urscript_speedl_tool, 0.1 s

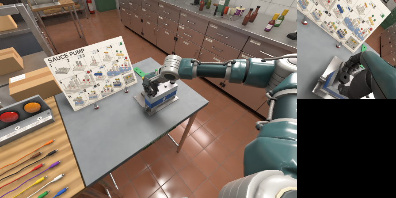R 9 490 474, 0 100 -1, -60 1 80, 29, tips 15 24 124, 24 68 125, 6 68 125, -9 41 58, -22 41 53. Base. Head -23 49. Camera 1477, 0 75 66, 100 0 0

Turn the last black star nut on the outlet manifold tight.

speedl(in_tool([0.000, 0.000, 0.000, -0.03, 0.01, -1.19]), a=5)
rq_move(177)
set_thumb([0.000, 0.000, 0.000])
set_index([0.000, 0.000, 0.000])
set_middle([0.000, 0.000, 0.000])
set_ring([0.000, 0.000, 0.000])
set_little([0.000, 0.000, 0.000])
set_base([0.000, 0.000, 0.00])
set_head([0.00, 0.00])
